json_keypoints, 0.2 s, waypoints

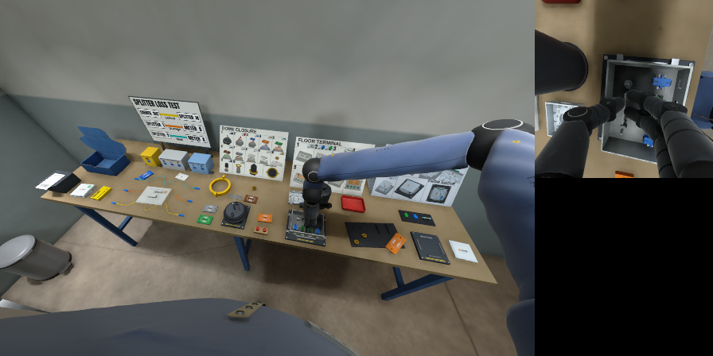R 631 -33 55, 18 -10 -98, -97 -17 -16, 0, tips 0 -10 177, 15 13 178, -15 11 178. Base. Camera 133 21 850, 64 22 -74, 32 -95 0
{"arm": {"points": [609.8, -21.4, 172.7, 641.1, -31.5, 56.8, 621.6, -35.0, 53.6], "thumb": [0.0, -10.3, 177.1], "index": [15.2, 13.1, 178.2], "middle": [-15.2, 11.3, 178.4]}, "base": [0.0, 0.0, 0.000]}

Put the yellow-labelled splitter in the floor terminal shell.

{"arm": {"points": [606.1, -24.1, 169.0, 640.4, -32.8, 53.9, 621.1, -36.8, 50.2], "thumb": [0.0, -7.5, 175.3], "index": [15.2, 10.3, 177.2], "middle": [-15.2, 7.5, 177.0]}}
